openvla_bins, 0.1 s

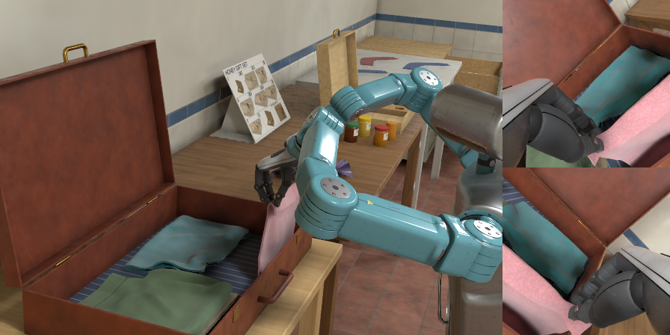R 114 18 1831, -7 94 33, -93 -19 31, 0, tips 16 35 126, 22 50 126, 6 49 124. L 46 73 1662, -7 94 33, 93 19 -32, 0, tips 16 -35 125, 21 -48 125, 8 -50 126. Base. Camera 830, 6 -94 -33

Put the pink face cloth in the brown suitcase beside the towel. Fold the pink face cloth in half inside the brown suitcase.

123 130 130 128 127 130 0 128 128 128 128 128 128 128 128 128 124 130 131 129 128 129 0 128 128 128 128 128 128 128 128 128 128 128 128
